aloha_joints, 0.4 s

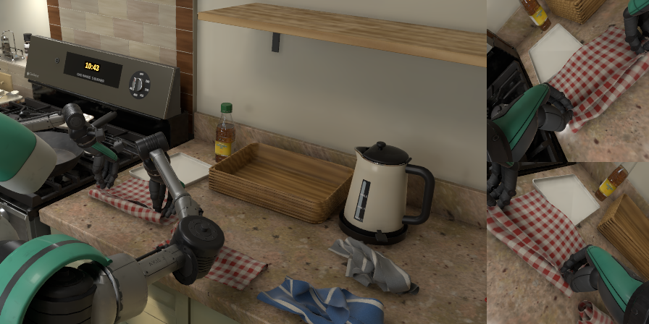R joints 90 9 -69 75 -122 89 -129, 577 56 939, -25 0 -97, 96 16 -24, 0, tips 15 51 120, 24 58 126, 4 57 125, -13 51 122, -28 54 109. L joints 102 57 -86 89 85 -74 23, 585 270 946, -25 0 -97, -95 18 25, 0, tips 17 -48 121, 21 -59 126, 4 -53 123, -12 -52 122, -28 -53 109. Torso joints 202. Base. Camera -308 -752 1638, 77 48 -42, 54 -84 4
[1.786, 0.997, -1.501, 1.547, 1.483, -1.288, 0.399, 0.00, 0.017, -0.048, 0.121, 0.021, -0.059, 0.126, 0.004, -0.053, 0.123, -0.012, -0.052, 0.122, -0.028, -0.053, 0.109, 1.562, 0.166, -1.201, 1.307, -2.131, 1.556, -2.258, 0.00, 0.015, 0.051, 0.120, 0.024, 0.058, 0.126, 0.004, 0.057, 0.125, -0.013, 0.051, 0.122, -0.028, 0.054, 0.109, 0.202, 0.000, 0.000, 0.000]

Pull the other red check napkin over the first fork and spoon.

[1.775, 1.050, -1.493, 1.623, 1.447, -1.228, 0.428, 0.22, 0.014, -0.024, 0.125, 0.020, -0.066, 0.126, 0.004, -0.066, 0.125, -0.012, -0.064, 0.122, -0.028, -0.065, 0.109, 1.550, 0.205, -1.213, 1.395, -2.175, 1.527, -2.214, 0.20, 0.016, 0.026, 0.124, 0.020, 0.065, 0.125, 0.004, 0.065, 0.125, -0.013, 0.064, 0.122, -0.028, 0.065, 0.109, 0.202, 0.000, 0.000, 0.000]
